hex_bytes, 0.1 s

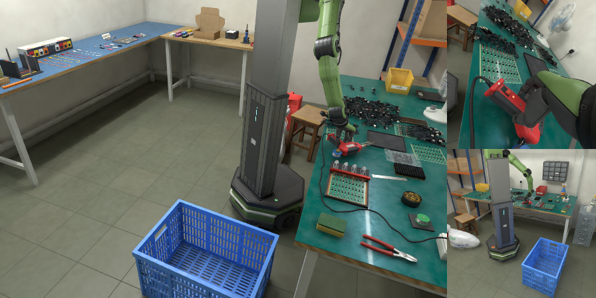R 626 785 1311, 3 100 -7, 85 1 52, 41, tips 15 20 124, 24 78 125, 7 76 125, -10 41 56. Base. Camera 1594, 2 54 84, 100 -4 0

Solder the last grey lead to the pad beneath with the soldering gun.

7F884574D7F5879802BA180E8397C07FC7D97ED8017DB7ED7FF8147F4800800800
